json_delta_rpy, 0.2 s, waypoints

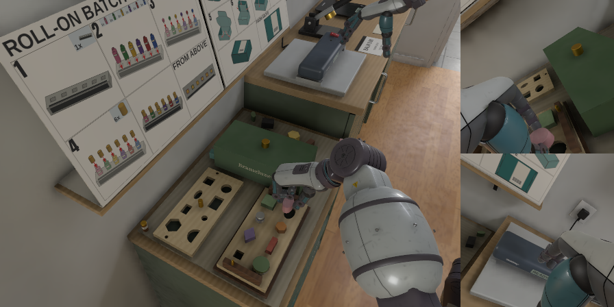R 631 -346 284, 4 0 -100, 100 -2 4, 119, tips 21 -14 152, 30 130 154, 6 130 155. L 567 203 90, 4 2 -100, -96 -26 -4, 11, tips 21 -35 153, 24 -78 155, 9 -55 79. Camera 357 695 783, 45 -55 -70, -79 -62 -2

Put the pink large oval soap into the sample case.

{"right": {"position": {"x": 0.4, "y": 0.5, "z": -0.3}, "thumb": {"thumb_x": -0.1, "thumb_y": 0.1, "thumb_z": 0.0}, "index": {"index_x": 0.0, "index_y": -0.1, "index_z": 0.0}, "middle": {"middle_x": -0.1, "middle_y": -0.1, "middle_z": 0.0}}, "left": {"position": {"x": -6.4, "y": -8.5, "z": -17.2}, "rotation": {"roll": -0.6, "pitch": 0.1, "yaw": -4.9}, "grip": 0.00, "thumb": {"thumb_x": 1.1, "thumb_y": -10.5, "thumb_z": -2.2}, "index": {"index_x": 1.5, "index_y": 10.2, "index_z": -2.9}, "middle": {"middle_x": 0.0, "middle_y": 0.5, "middle_z": 0.1}}}
